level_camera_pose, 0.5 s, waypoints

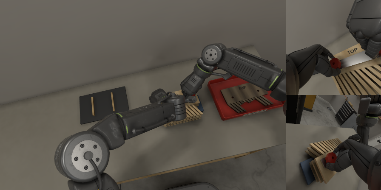R 117 695 317, 0 100 0, -76 0 -65, 17, tips 14 19 104, 13 61 105, 6 36 60, -8 34 53, -18 33 48. L 0 695 293, 0 100 0, 49 0 -87, 20, tips 12 -17 105, 13 -62 105, 5 -37 62, -8 -34 54, -18 -33 49. Base. Camera 814, -10 90 43, 99 11 0
R529674329500600500424500435017t500500500i500500500m500500500r500500500l500500500 L500674323500600500549500413020t500500500i500500500m500500500r500500500l500500500 B500500500

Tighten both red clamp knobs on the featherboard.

R529674329501600500402501518002t501519495i502480495m500500496r500500497l500500497 L500674323500600499463499407002t502483496i502519495m500500495r500500497l501500497
